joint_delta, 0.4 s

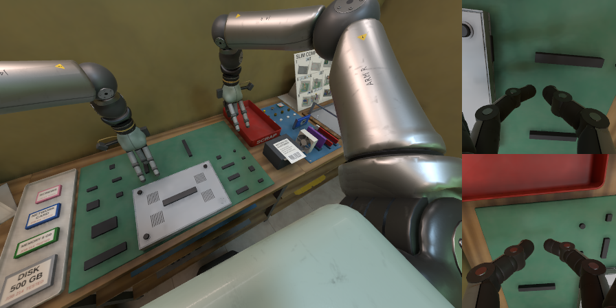R joints 118 28 -126 73 -77 30 -52, 636 -270 135, 0 0 -100, -100 -5 0, 11, tips 0 -15 145, 23 102 129, 0 13 146, -23 103 129. L joints 117 15 -124 85 -65 28 -17, 592 107 85, 0 0 -100, 100 7 0, 7, tips 0 13 145, 23 -103 129, 0 -11 147, -23 -99 132. Torso joints 625. Base. Head -25 50. Camera 125 -33 547, 58 -27 -77, -42 -91 0

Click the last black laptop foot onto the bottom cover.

R500500500500500500500501t500500500i500500500m500501501r500500500 L432414443236488575347499t500500500m500500500r500496497 B500500500 E501500
